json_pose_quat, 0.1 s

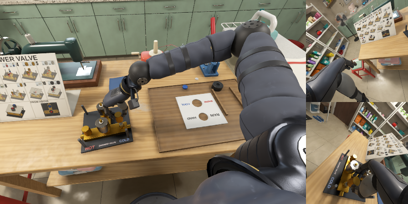R 470 -79 123, 0 0 -100, 47 88 0, 22, tips 14 27 124, 24 62 125, 5 65 125, -10 43 56, -22 42 51. L 291 466 314, 0 0 -100, -98 -18 0, 96, tips 15 12 123, 21 -106 124, 4 -106 125, -13 -107 122, -28 -104 102. Base. Head -30 50. Camera 117 -38 593, 56 -32 -77, -50 -87 0
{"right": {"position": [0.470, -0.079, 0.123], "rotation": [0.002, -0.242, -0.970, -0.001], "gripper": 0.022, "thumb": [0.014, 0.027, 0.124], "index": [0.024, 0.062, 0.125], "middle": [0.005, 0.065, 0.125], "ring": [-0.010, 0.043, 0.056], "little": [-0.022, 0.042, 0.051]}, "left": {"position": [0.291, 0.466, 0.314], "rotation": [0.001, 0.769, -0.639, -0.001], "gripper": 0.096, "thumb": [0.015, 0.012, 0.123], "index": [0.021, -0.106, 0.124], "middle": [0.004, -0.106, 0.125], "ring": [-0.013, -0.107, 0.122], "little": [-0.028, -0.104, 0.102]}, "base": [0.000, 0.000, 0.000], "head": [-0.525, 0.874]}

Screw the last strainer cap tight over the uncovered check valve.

{"right": {"position": [0.468, -0.079, 0.119], "gripper": 0.007, "thumb": [0.015, 0.047, 0.118], "index": [0.022, 0.053, 0.122], "middle": [0.005, 0.055, 0.121]}, "base": [0.000, 0.000, 0.001]}
